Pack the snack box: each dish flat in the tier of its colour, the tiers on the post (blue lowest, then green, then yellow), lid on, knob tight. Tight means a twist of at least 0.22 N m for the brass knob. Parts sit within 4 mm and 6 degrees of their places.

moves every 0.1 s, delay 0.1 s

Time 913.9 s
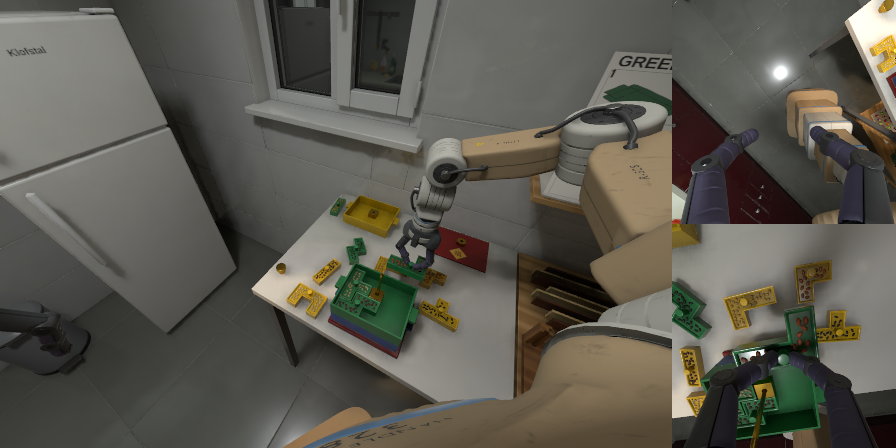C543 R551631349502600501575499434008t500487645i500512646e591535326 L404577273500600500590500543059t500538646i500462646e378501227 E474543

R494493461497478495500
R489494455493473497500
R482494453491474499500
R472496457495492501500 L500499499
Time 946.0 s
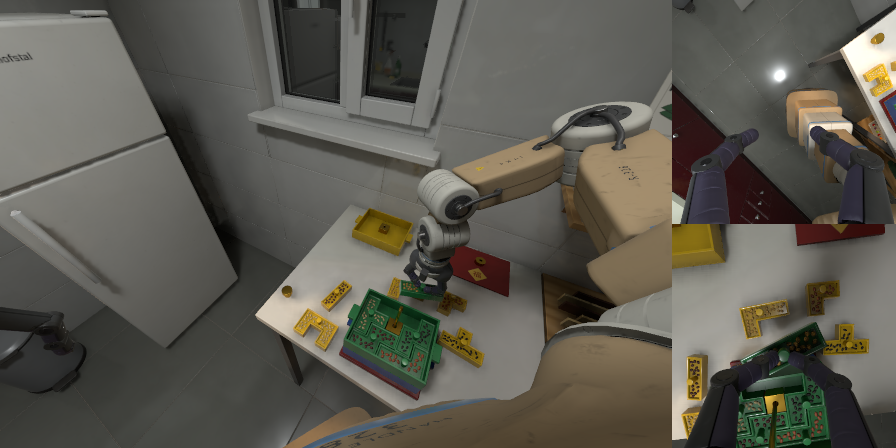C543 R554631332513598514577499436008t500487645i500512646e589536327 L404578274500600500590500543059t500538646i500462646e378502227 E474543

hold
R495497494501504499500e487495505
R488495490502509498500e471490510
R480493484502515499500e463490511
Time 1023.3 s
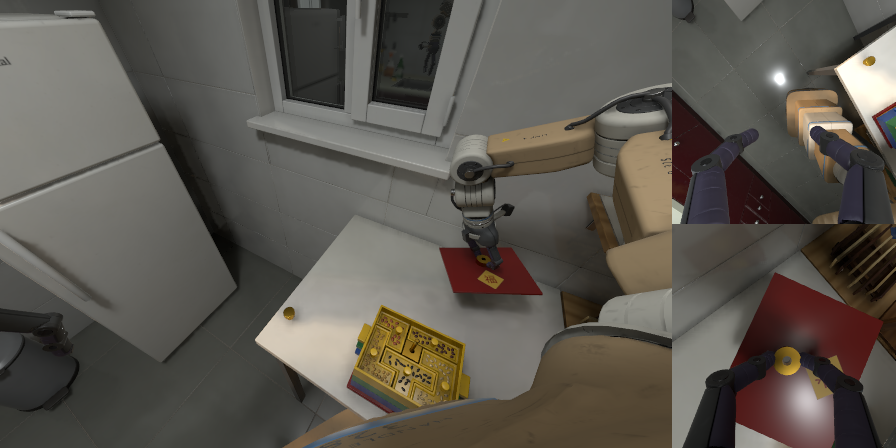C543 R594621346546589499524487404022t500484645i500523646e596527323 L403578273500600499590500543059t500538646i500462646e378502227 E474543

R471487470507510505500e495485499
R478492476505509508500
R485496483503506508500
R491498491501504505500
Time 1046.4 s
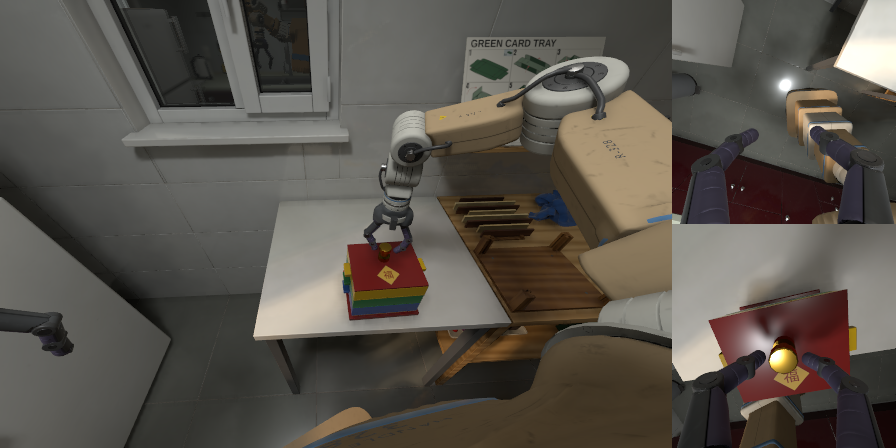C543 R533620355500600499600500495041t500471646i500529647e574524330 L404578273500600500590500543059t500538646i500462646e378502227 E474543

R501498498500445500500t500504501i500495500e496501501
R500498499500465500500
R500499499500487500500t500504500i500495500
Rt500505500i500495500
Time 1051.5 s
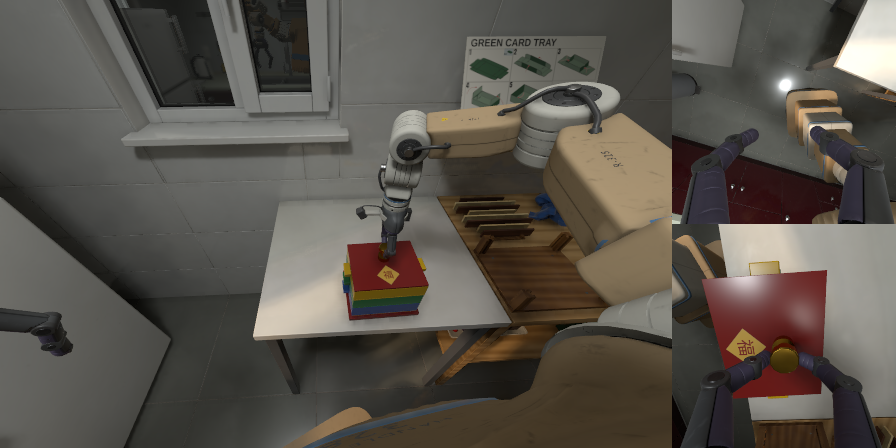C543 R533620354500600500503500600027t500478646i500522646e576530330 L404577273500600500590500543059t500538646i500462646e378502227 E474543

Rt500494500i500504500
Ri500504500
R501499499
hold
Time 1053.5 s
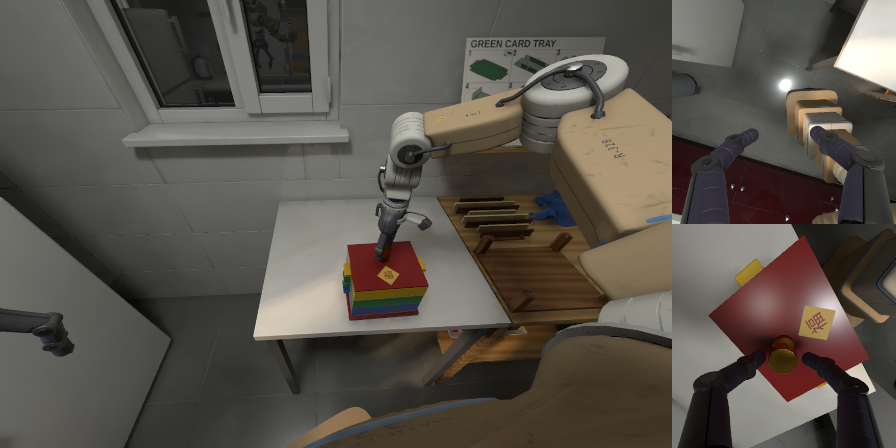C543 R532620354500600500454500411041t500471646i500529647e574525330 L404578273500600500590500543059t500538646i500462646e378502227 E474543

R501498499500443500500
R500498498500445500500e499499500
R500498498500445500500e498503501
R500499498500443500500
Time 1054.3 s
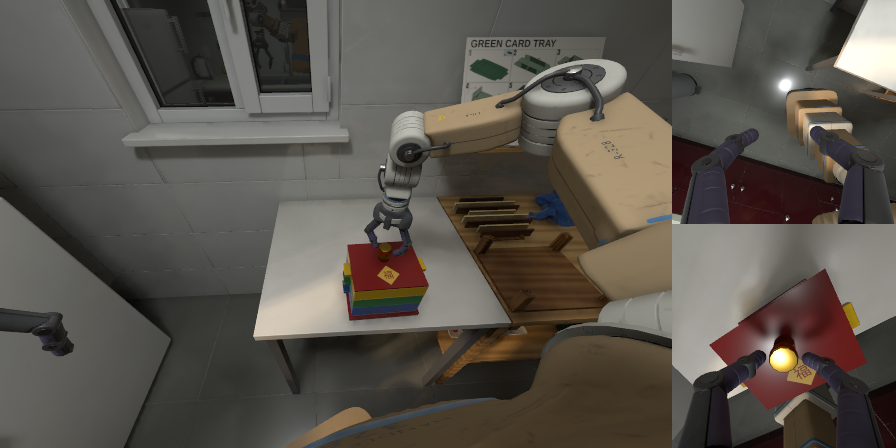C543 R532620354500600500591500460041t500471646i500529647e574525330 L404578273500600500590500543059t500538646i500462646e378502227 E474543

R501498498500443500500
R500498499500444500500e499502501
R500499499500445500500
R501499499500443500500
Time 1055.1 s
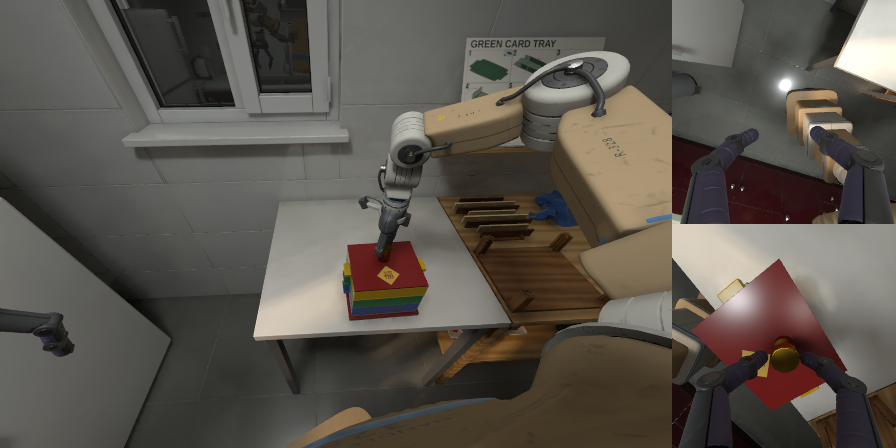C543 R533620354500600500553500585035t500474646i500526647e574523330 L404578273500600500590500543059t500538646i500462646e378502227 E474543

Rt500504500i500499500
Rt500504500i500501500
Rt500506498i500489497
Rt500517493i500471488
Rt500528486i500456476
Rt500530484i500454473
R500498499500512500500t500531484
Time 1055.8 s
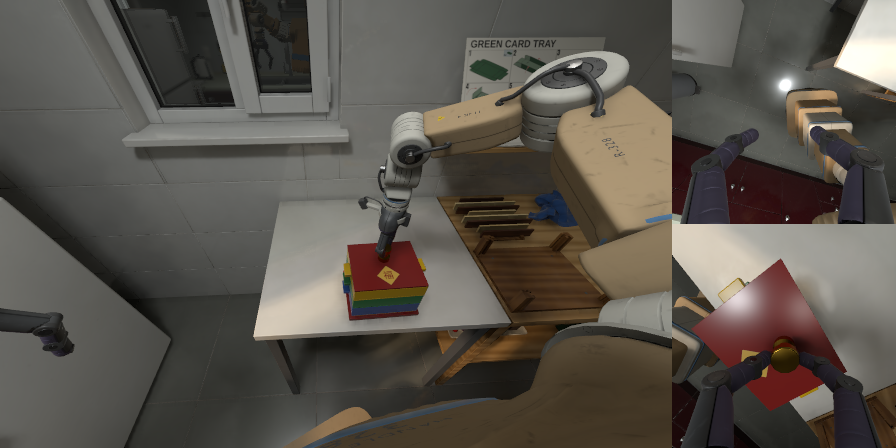C543 R533620354500600500553500585026t500479645i500522646e574523330 L404578273500600500590500543059t500538646i500462646e378502227 E474543

R500498499500534500500
R500498499500550500500
R500498499500555500500
R501498499500556500500
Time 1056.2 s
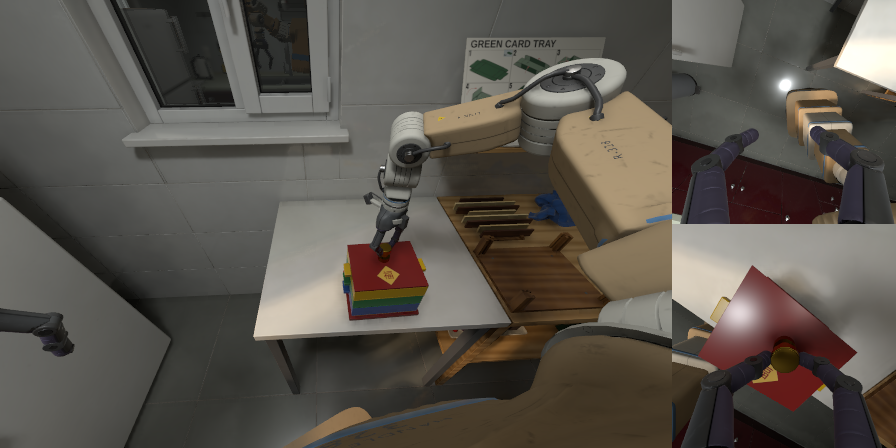C543 R532620354500600500583500556026t500480645i500522646e574525330 L404578273500600500590500543059t500538646i500462646e378502227 E474543

R501498498500557500500
R501498498500557500500
R501499498500556500500e498506501
R501498498500555500500e499500500
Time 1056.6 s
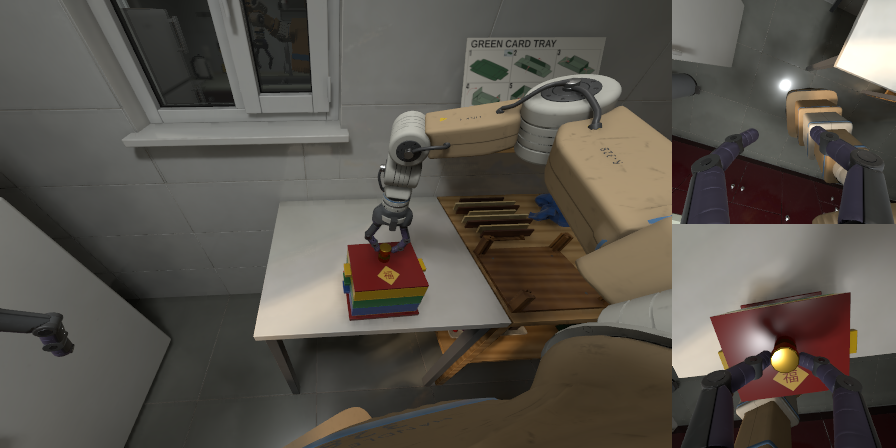C543 R532620354500600500597500477026t500479645i500522646e576529330 L404578273500600500590500543059t500538646i500462646e378502227 E474543

R501498498500556500500e498498500
R501498497500556500500
R501498497500556500500e495501501
R501498497499556500500
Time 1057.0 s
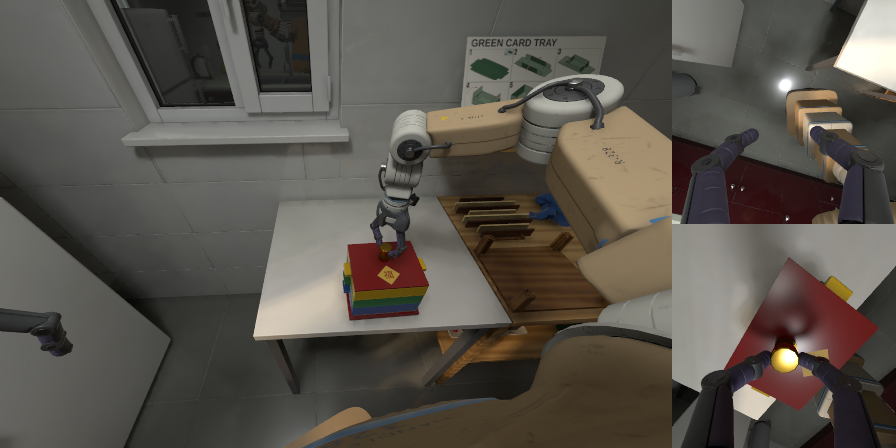C543 R532620354499600500540500409026t500479645i500522646e576529330 L404578273500600500590500543059t500538646i500462646e378502226 E474543

R501498497499556500500e495502501
R500499497500556500500e494499501
R500498497500556499500
R500498497500556500500e496501501
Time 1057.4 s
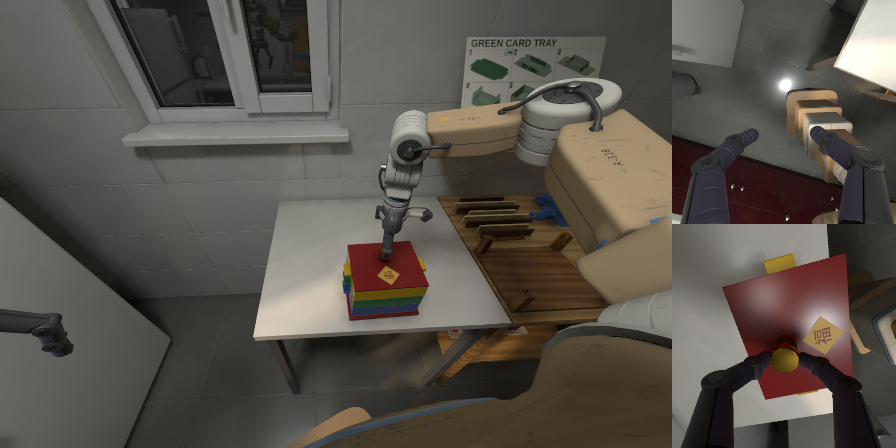C543 R533620354500600500470500405026t500479645i500522646e576529330 L404578273500600500590500543059t500538646i500462646e378502226 E474543

R500499497499556500500e498497500
R500498497499556500500
R500498497500556500500e497499500
R499498497500557500500
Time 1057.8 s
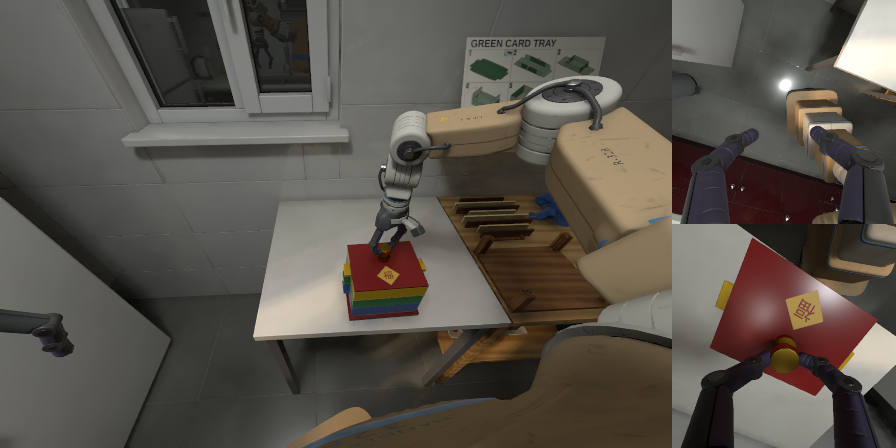C543 R533620355500600500410500457026t500479645i500522646e576529330 L404578273500600500590500543059t500538646i500462646e378502226 E474543

R499498497500557500500e498502501
R499498497500556500500e496500501
R499498497500555500500
R499498497500555500500e498502501
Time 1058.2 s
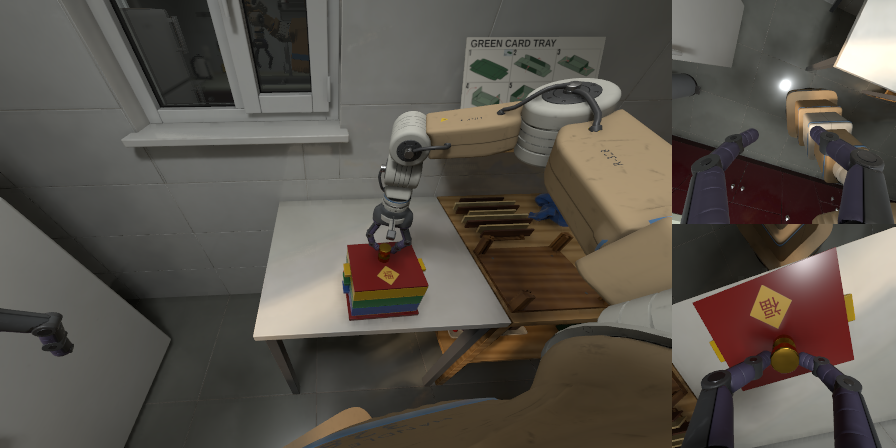C543 R533620354500600500412500547026t500480645i500522646e576530330 L404578273500600500590500543059t500538646i500462646e378502227 E474543

R499498498500555501500e498497500
R499498498500555501500
R499498498500556500500
R499499498500544500500
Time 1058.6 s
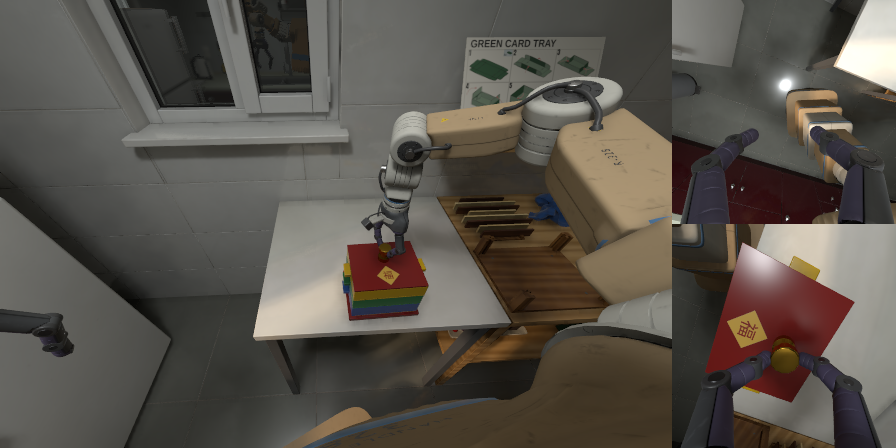C543 R533620354500600500464500593026t500480645i500522646e576530330 L404578273500600500590500543059t500538646i500462646e378502227 E474543

R499498498500522500500
hold
hold
Rt500524489i500464482
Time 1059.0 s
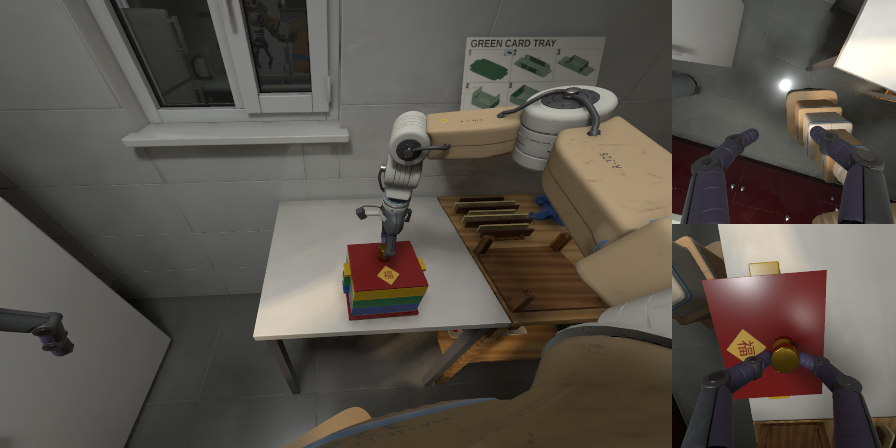C543 R532620354500600500504500600026t500480645i500522646e576531331 L404578273500600500590500543059t500538646i500462646e378502227 E474543

Rt500508497i500487496
Rt500499500i500501500
Rt500497500i500503500
R500499499t500495500i500504500
R500499499t500494500i500504500
hold
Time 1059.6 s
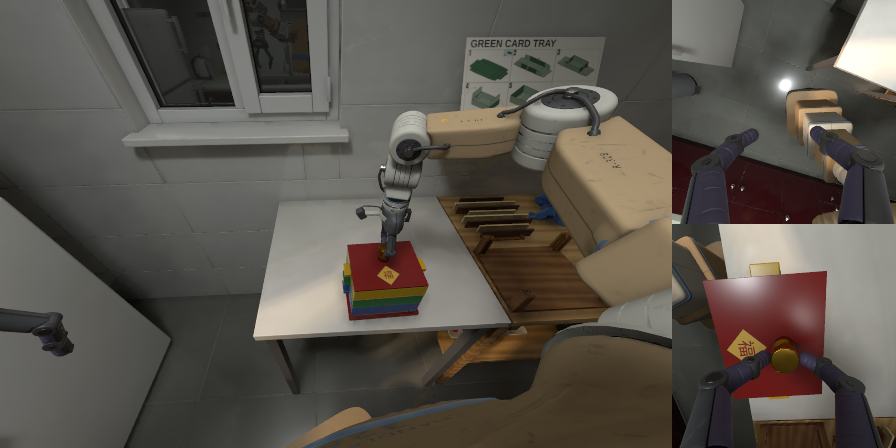C543 R532620354500600500503500600034t500475645i500526646e577532331 L404578273500600500590500543059t500538646i500462646e378502227 E474543

hold
R501498498500496500500
R501498499500477500500e497494500
R500499499500457500500
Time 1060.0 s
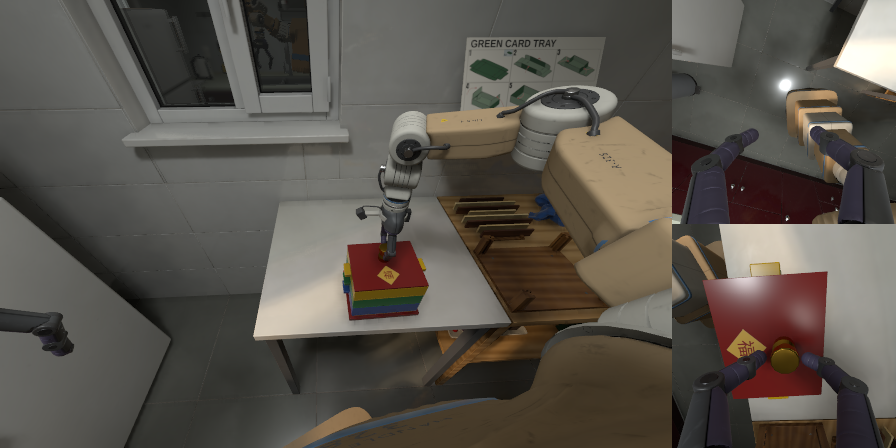C543 R532620354500600500501500600040t500472645i500528646e577531331 L404578273500600500590500543059t500538646i500462646e378502227 E474543

R500499499500447500500
R500499498500444500500
R500498498500444500500e494493500
R500498499500443500500
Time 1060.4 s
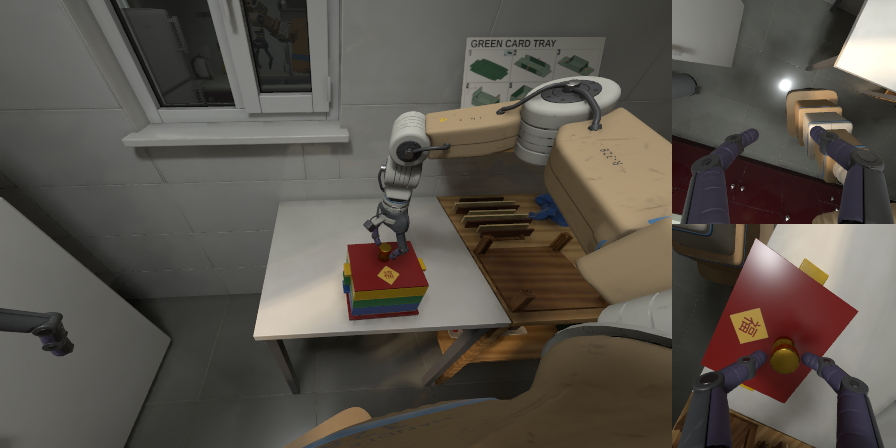C543 R532620354500600500436500577040t500471645i500528646e576529330 L404578273500600500590500543059t500538646i500462646e378502227 E474543

R500498499500445500500
R500498499500445500500e496491499
R500499498500444500500e497496500
R500499499501445500500
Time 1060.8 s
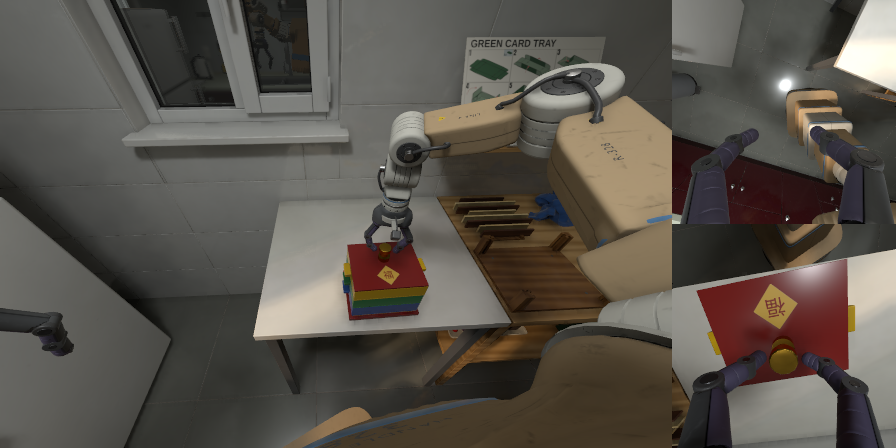C543 R532620354500600500400500494040t500471645i500528646e574525330 L404578273500600500590500543059t500538646i500462646e378502227 E474543

R501499499500444500500
R501498499500445500500e499500500
R500498499500444500500
R500499498500443500500e499503501
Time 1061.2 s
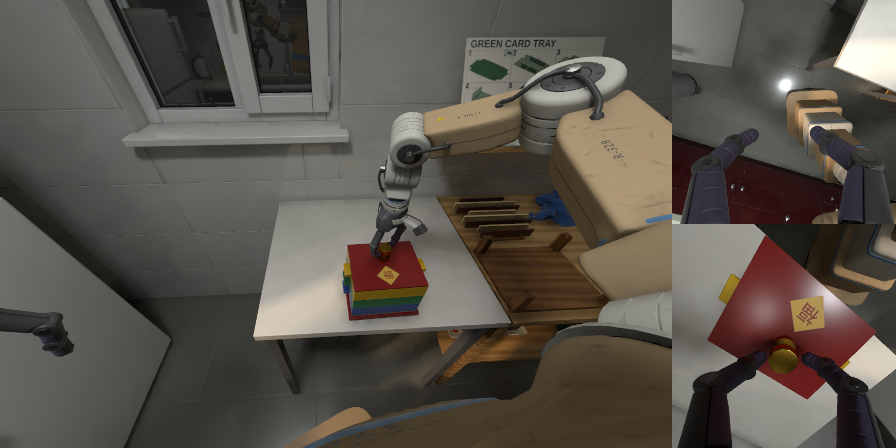C543 R532620354500600500428500430040t500471645i500528646e574525330 L404578273500600500590500543059t500538646i500462646e378502227 E474543

R500498499500445500500
R501499499500444500500e497502501
R501499499501444500500
R500499498500443501500
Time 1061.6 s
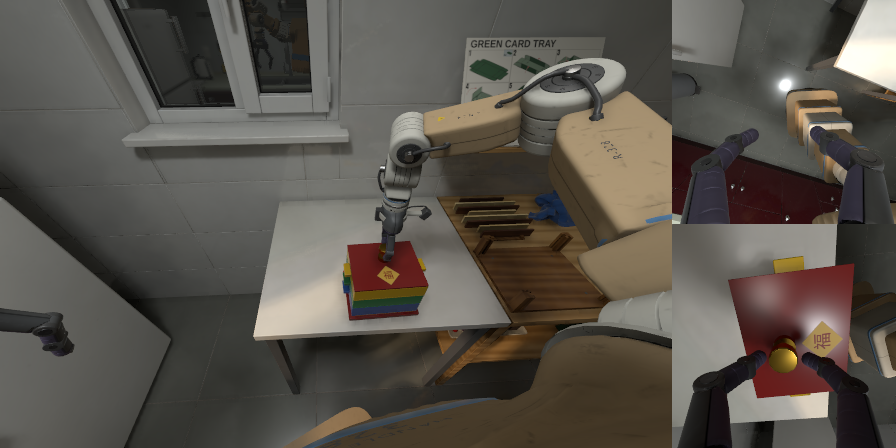C543 R533620354500600500502500400040t500471645i500528646e574525330 L404578273500600500590500543059t500538646i500462646e378502227 E474543

R500498498500444500500e498503501
R500498499501445500500
R500499499500444500500e499503501
R501499499500444500500
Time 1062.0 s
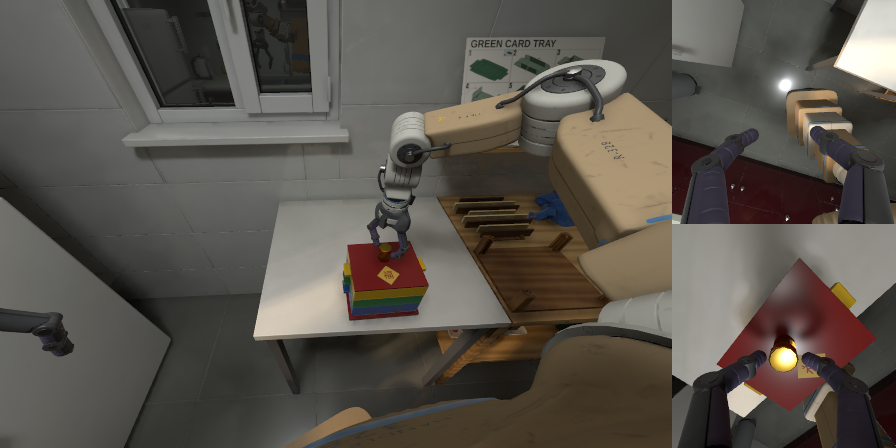C543 R532620354500600500575500434040t500471645i500528646e574525330 L404578273500600500590500543059t500538646i500462646e378502227 E474543

R501499499500444500500e499500500
R500498499500444500500
R500498498500444500500e499499500
R500498498500443501500e500503501
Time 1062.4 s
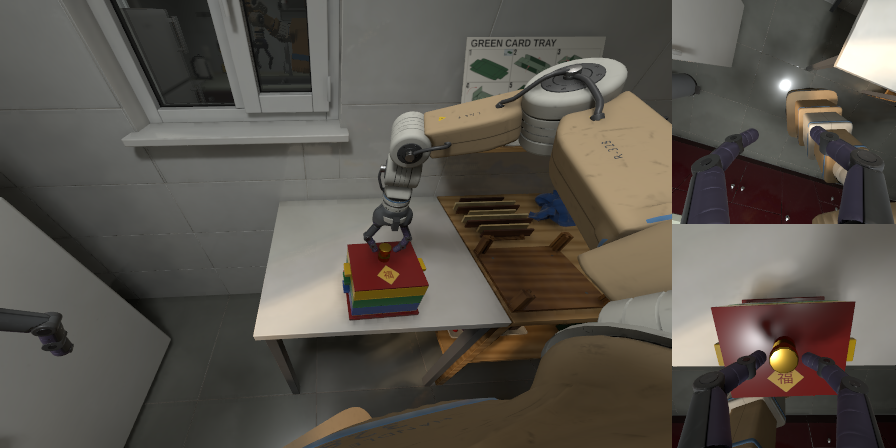C543 R533620354500600500599500510040t500471645i500528646e574524330 L404578273500600500590500543059t500538646i500462646e378502227 E474543

R500499499500444501500
R500499499500448500500t500504500i500495500
R500498499501468500500
R500498498501487500500
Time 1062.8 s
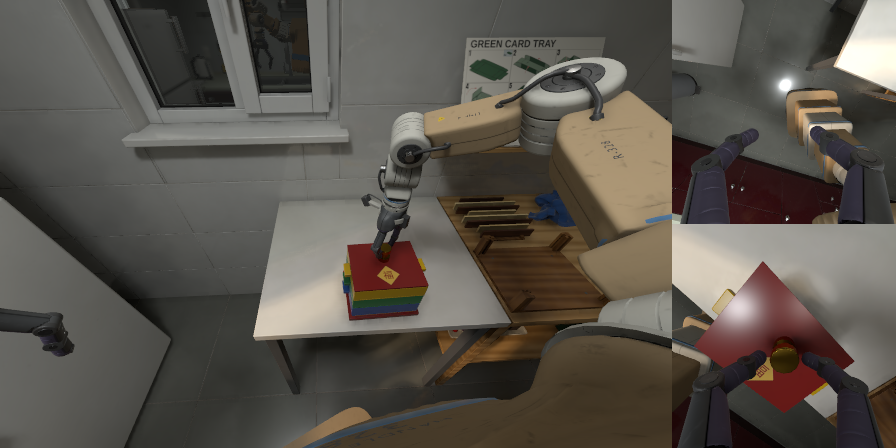C543 R532620354500600499556500583037t500473645i500527646e574524330 L404578273500600500590500543059t500538646i500462646e378502227 E474543

R501498498500498500500t500504501i500495500
Ri500499500
R500499499t500504501i500500499
Rt500505498i500491497
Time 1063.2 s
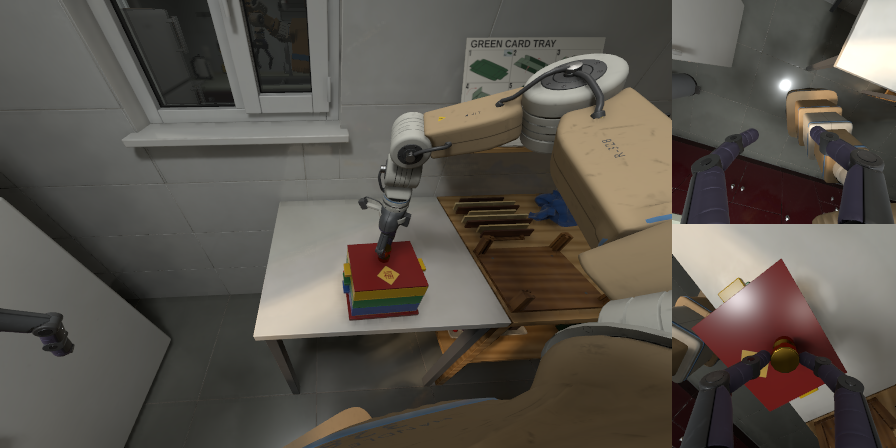C543 R532620354500600500552500585031t500477646i500525647e574524330 L404578273500600500590500543059t500538646i500462646e378502227 E474543

Rt500517493i500472489
Rt500528486i500457478
Rt500531484i500454474
R500498498500504500500t500531484
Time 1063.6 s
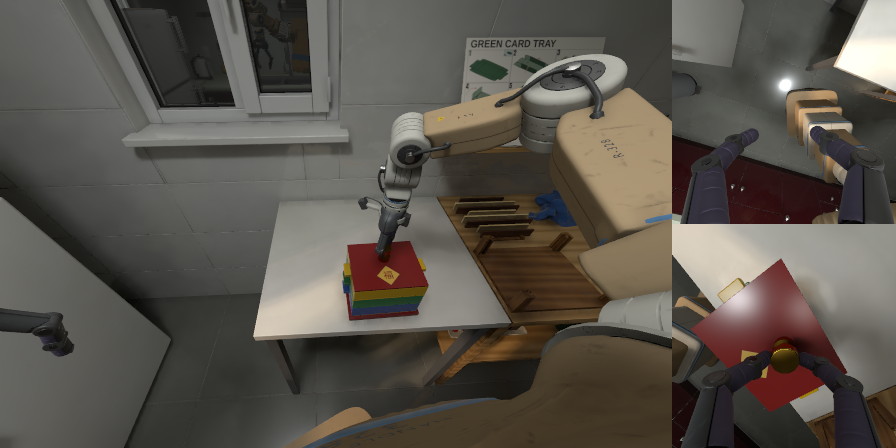C543 R532620354500600500552500585026t500479645i500522646e574524330 L404578273500600500590500543059t500538646i500462646e378502227 E474543

R500498498500523500500
R500498499500543500500
R500498499500553500500
R501498498500556500500
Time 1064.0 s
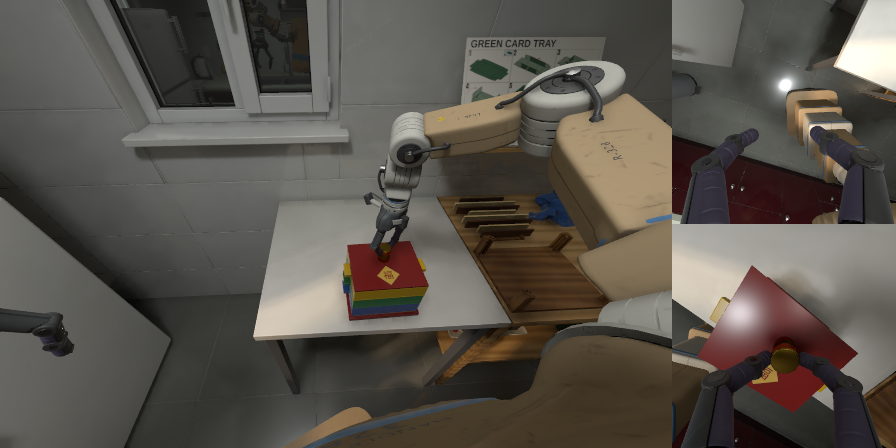C543 R532620354500600500588500548026t500479645i500522646e575526330 L404578273500600500590500543059t500538646i500462646e378502227 E474543

R501498498500556500500
R501498498500557500500
R501498498500556500500
R501498498500556500500e497499500
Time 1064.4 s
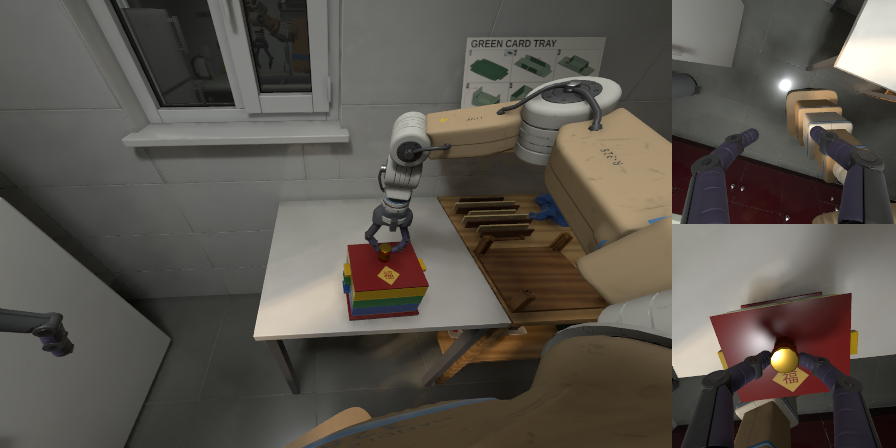C543 R532620354500600500597500477026t500479645i500522646e576529330 L404578273500600500590500543059t500538646i500462646e378502227 E474543

R501498498500555500500
R500498498500556499500
R500498498499556500500e495498501
R501498498500555500500
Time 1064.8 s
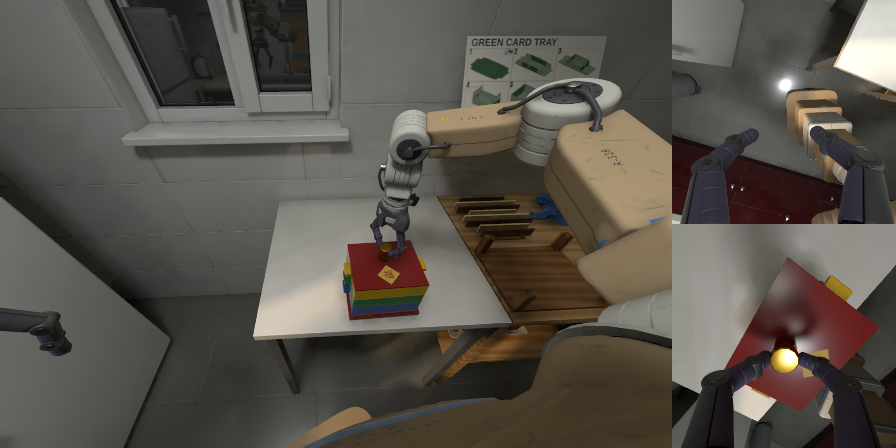C543 R532620354500600500549500413026t500479645i500522646e576530330 L404577273500600500590500543059t500538646i500462646e378501226 E474543

R501498497500555500500e496502501
R500498497500556500500e495500501
R500498497500556500500
R500498497500557500500e497499500
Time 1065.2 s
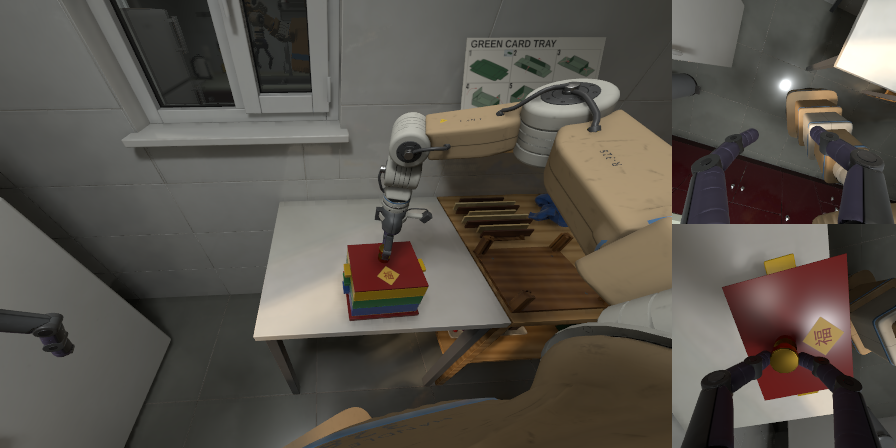C543 R533621354500600500470500404026t500479645i500522646e576530330 L404578273500600500590500543059t500538646i500462646e378502226 E474543

R500498497499557500500
R500498497499556500500e497502501
R499498498500556500500e496498501
R499498498500555500500
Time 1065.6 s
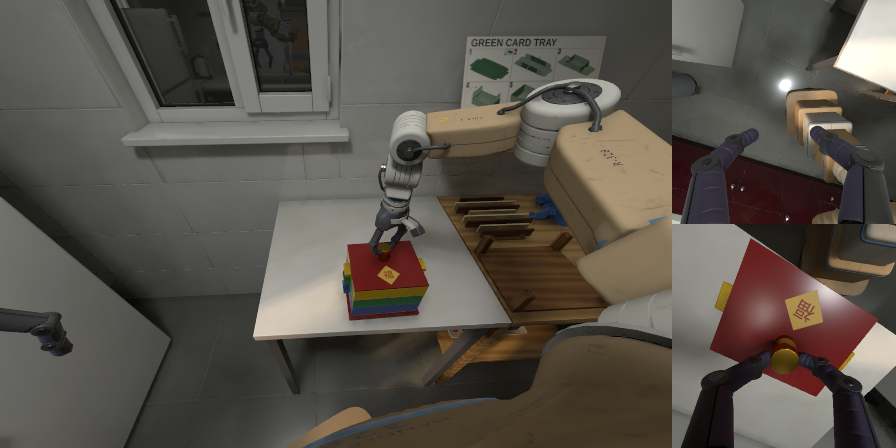C543 R533620354500600500409500457026t500479645i500522646e576530330 L404578273500600500590500543059t500538646i500462646e378502226 E474543

R499498497500556500500e496502501
R499498498500557500500e498497500
R499498498500556500500
R499498498500555500500e498502501
